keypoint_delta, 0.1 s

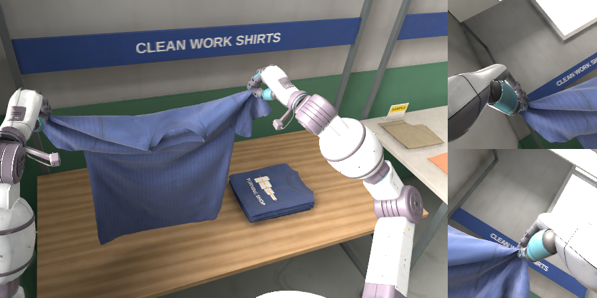R 139 565 1020, -39 62 68, -32 -78 53, 0, tips 20 52 154, 29 67 156, 6 62 153. L -421 559 806, -11 62 78, 9 79 -61, 0, tips 21 -49 154, 30 -63 155, 6 -63 155. Base. Camera 1262, 5 62 78, 100 -8 0

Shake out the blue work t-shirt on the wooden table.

R501499499499500500499500500t505533486i499476489m501492496 L500499499501500500501500500t504468486i498521490m501511494 B500500500
